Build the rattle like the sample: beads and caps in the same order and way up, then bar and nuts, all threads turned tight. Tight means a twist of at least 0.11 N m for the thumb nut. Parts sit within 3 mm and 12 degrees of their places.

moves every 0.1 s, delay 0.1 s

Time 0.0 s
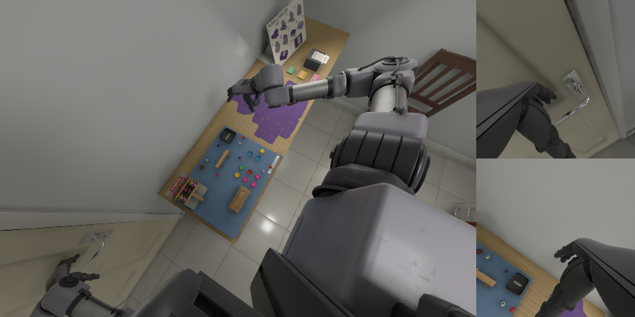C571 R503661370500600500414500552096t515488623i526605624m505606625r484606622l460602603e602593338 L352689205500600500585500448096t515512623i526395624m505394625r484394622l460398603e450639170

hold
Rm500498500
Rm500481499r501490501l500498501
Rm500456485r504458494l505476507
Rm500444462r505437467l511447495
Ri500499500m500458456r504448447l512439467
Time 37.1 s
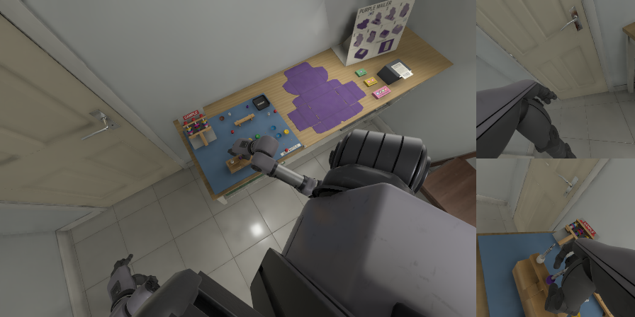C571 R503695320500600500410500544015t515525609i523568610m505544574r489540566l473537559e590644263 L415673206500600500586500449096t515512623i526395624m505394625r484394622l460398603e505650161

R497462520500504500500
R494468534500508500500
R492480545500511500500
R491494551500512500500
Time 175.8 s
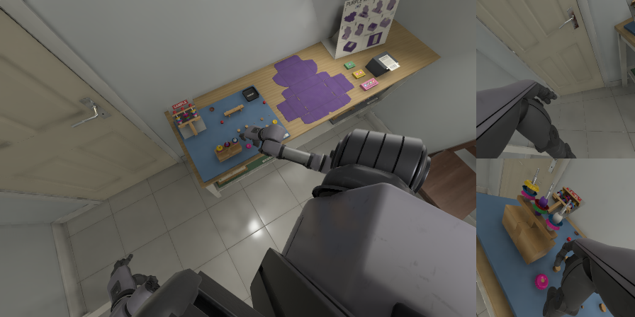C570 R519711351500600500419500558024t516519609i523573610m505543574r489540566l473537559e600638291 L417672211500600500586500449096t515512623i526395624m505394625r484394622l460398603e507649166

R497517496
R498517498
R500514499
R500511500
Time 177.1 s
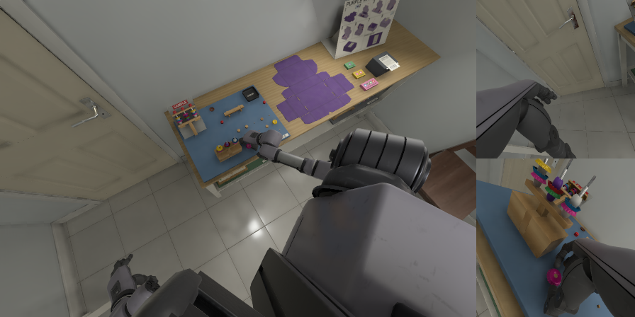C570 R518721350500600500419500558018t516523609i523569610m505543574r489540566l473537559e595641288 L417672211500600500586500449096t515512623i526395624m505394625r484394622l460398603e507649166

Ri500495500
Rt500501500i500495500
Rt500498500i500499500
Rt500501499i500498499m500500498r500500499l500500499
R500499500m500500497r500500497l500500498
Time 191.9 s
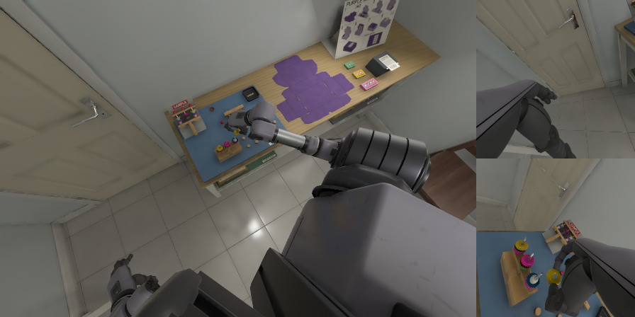C570 R501681351500600500409500541013t515525609i522564610m505543568r488541561l473539555e596636305 L417672211500600500586500449096t515512623i526395624m505394625r484394622l460398603e507649166

R495503490
R494504488
R496505491
R498506495
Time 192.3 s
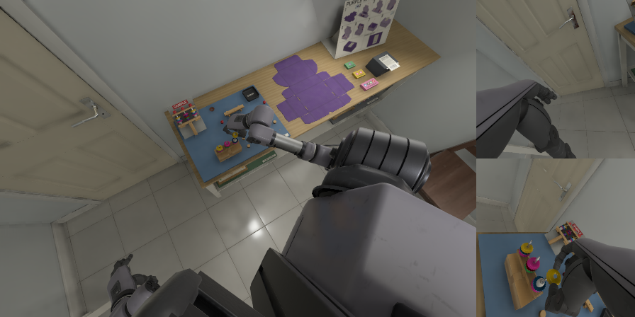C570 R499682348500600500409500541013t515525609i522564610m505543568r488541561l473539555e593639300 L417672211500600500586500449096t515512623i526395624m505394625r484394622l460398603e507649166

R499507498
R500508499
R500508500
R500509500
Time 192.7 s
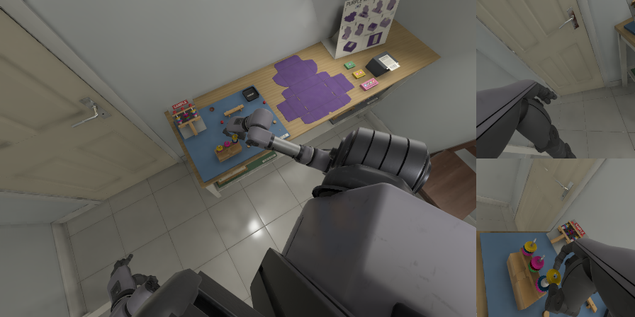C570 R499685347500600500409500541013t515525609i522564610m505543568r488541561l473539555e591641296 L417672211500600500586500449096t515512623i526395624m505394625r484394622l460398603e507649166

R500509500
R500509500
R500507500
R500504501
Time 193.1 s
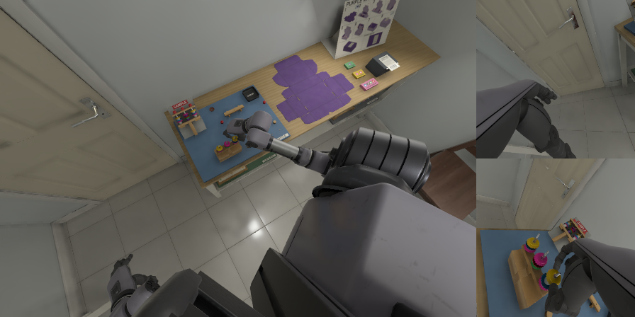C570 R499689347500600500409500541013t515525609i522564610m505543568r488541561l473539555e590642295 L417672211500600500586500449096t515512623i526395624m505394625r484394622l460398603e507649166

hold
hold
hold
R500503499
R500506499
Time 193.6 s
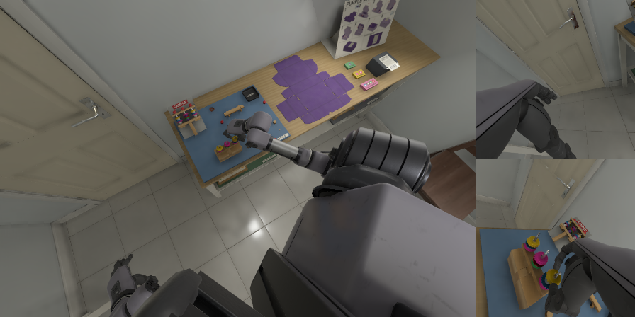C570 R499690347500600500409500541013t515525609i522564610m505543568r488541561l473539555e590642295 L417672211500600500586500449096t515512623i526395624m505394625r484394622l460398603e507649166

R500505500
hold
hold
hold
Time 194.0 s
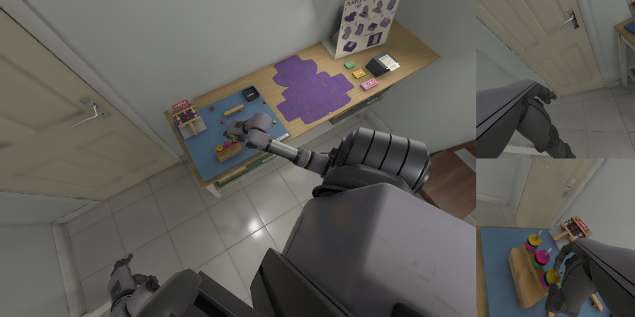C570 R499691347500600500409500541013t515525609i522564610m505543568r488541561l473539555e589642294 L417672211500600500586500449096t515512623i526395624m505394625r484394622l460398603e507649166

Ri500498500
Ri500499500
Rt500499500i500500499
Ri500501499
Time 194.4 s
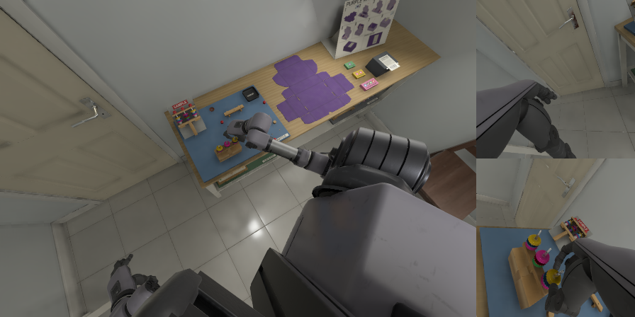C570 R499691347500600500409500541013t515525609i522564610m505543568r488541561l473539555e589642294 L417672211500600500586500449096t515512623i526395624m505394625r484394622l460398603e507649166

Rt500498500
Ri500501500
Rt500497500i500503500
Rt500495500i501507500m500500502r500500502l500500501
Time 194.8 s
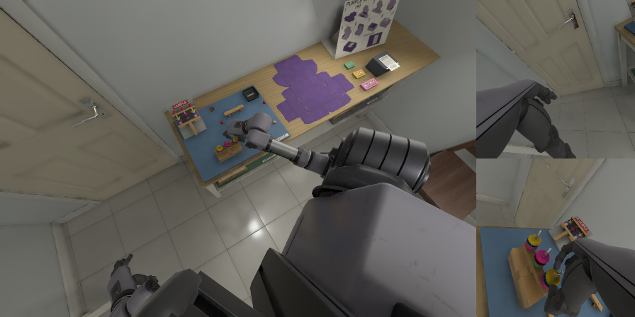C570 R499691347500600500409500541016t515523609i523566610m505543568r488541561l473539555e589642294 L417672211500600500586500449096t515512623i526395624m505394625r484394622l460398603e507649166

Rt500497500m500500504r500499503l500499503
Rm500500504r500499504
Rm500500503r500499503l500499503
Rm500500502
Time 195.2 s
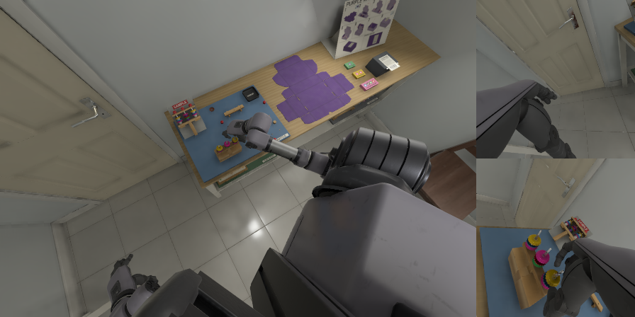C570 R499691347500600500409500541023t515520609i523572610m505543572r489540564l473538558e589642294 L417672211500600500586500449096t515512623i526395624m505394625r484394622l460398603e507649166

Rr500500501
R500499500r500500501
hold
R500497500
R500495500
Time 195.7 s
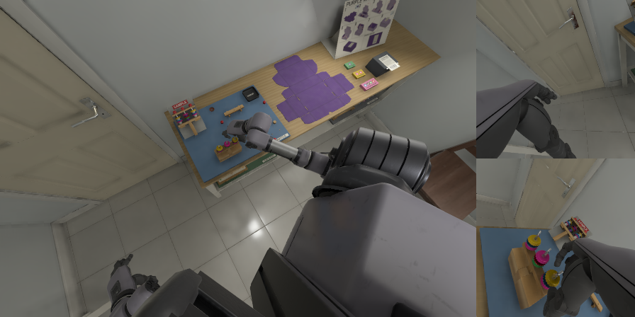C570 R499691347500600500409500541023t515520609i523572610m505543574r489540566l473538559e590642294 L417672211500600500586500449096t515512623i526395624m505394625r484394622l460398603e507649166

R500492500
R500489500
R500487500
R500486500
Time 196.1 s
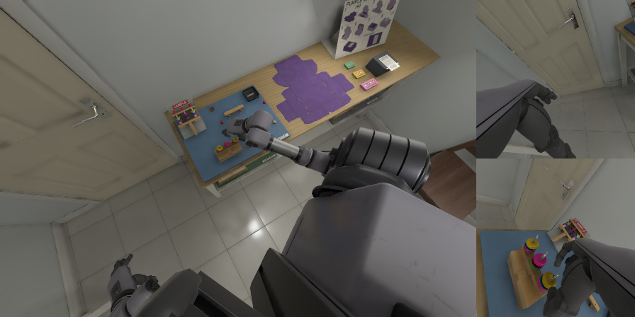C570 R499686347500600500409500541023t515520609i523572610m505543574r489540566l473538559e591641296 L417672211500600500586500449096t515512623i526395624m505394625r484394622l460398603e507649166

R500491500
hold
hold
R500500500
hold
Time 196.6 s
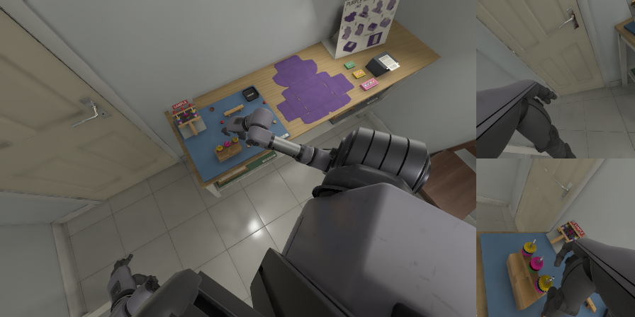C570 R499684347500600500409500541023t515520609i523572610m505543574r489540566l473538559e591641297 L417672211500600500586500449096t515512623i526395624m505394625r484394622l460398603e507649166

Rt500499504i500504506m500500505
Rt500491512i501514514m500505523
Rt500478515i502525515m500527543
Rt500473510i502524508m500552544
Rt500477503i502518501m500556528
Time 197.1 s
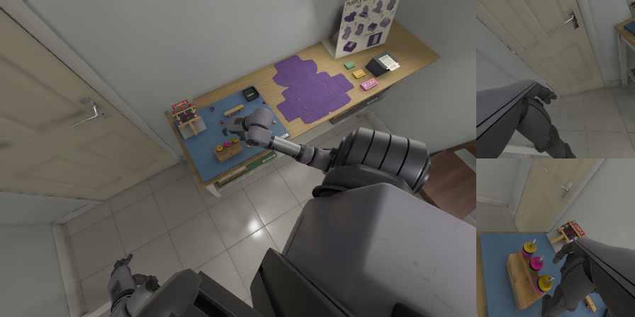C570 R499684347500600500409500541054t515505623i525593625m505556608r489540566l473538559e591641297 L417672211500600500586500449096t515512623i526395624m505394625r484394622l460398603e507649166

Rt500488499m500539508
Rt500495499m500518500
Rm500506499
hold
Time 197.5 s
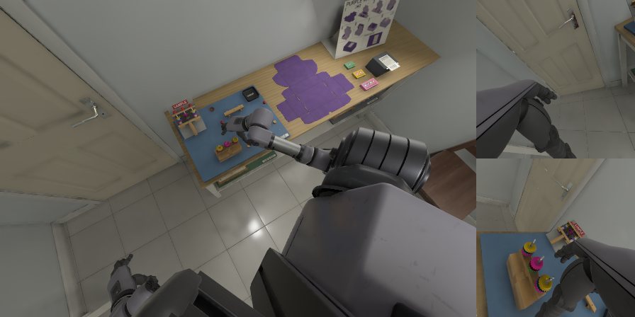C570 R499684347500600500409500541096t515488623i526606624m505605625r489540566l473538559e591641297 L417672211500600500586500449096t515512623i526395624m505394625r484394622l460398603e507649166

hold
R500497501t500501500i500495501m500498500
R500495503t500505501i499492501m500495500
R500495509t500508501i499489501m500491500
R500498516500501500500t500510501i499490500m500490500
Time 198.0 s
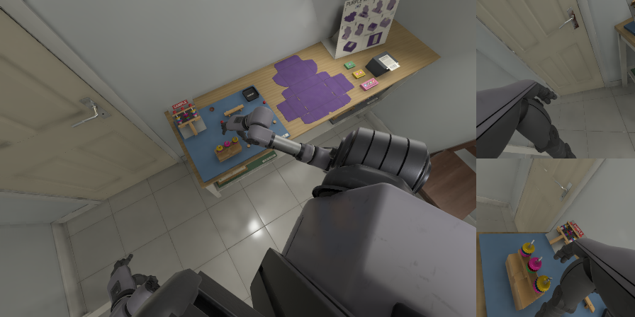C570 R499682349500600500409500541092t515492624i525597625m505601625r489540566l473538559e592640300 L417672211500600500586500449096t515512623i526395624m505394625r484394622l460398603e507649166

R499503528500506500500t500511500i499490500m500489500
R499509539500511500500t500511500i499490500m500489500
R499515546500514500500t500511500i499489500m500489500
R499519550500517500500t500511500i499489500m500489500
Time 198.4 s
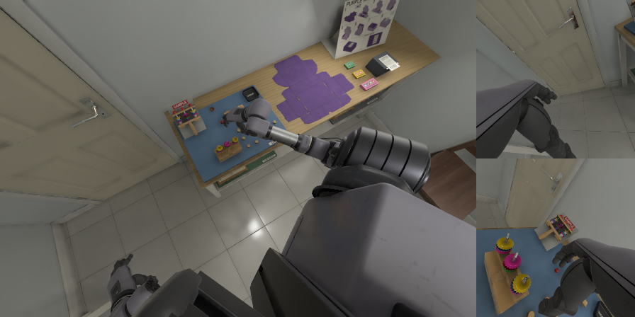C570 R498685361500600499414500550068t515504624i524586625m505589625r489540566l473538559e590638306 L417672211500600500586500449096t515512623i526395624m505394625r484394622l460398603e507649166

R499521550501518500500t500511500i499489500m500489500
R499523551501518500500t500511500i500495500m500489500
R498524551501518500500t500509500i500495500m500495500
R498524549501518500500t500503500i500497500m500495500
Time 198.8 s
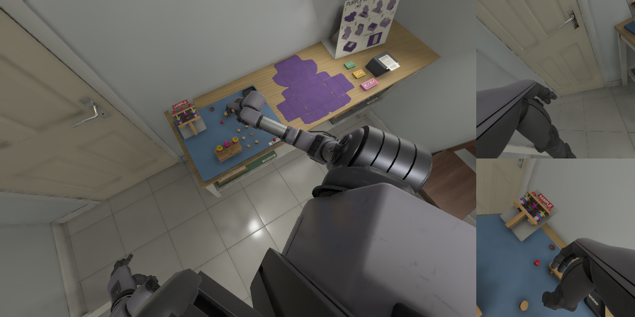C570 R498695386500600499432501573041t515519624i523575626m505575625r489540566l473538559e575640314 L417672211500600500586500449096t515512623i526395624m505394625r484394622l460398603e507649166

R499523546501517500500t500503500m500497500
R499521541501515499500i500498500
R499516530501510499500t500504499i500497499m500498499r500500497l500500498
R498511519501505500500t500501500i500499500m500499500r500500501l500500501
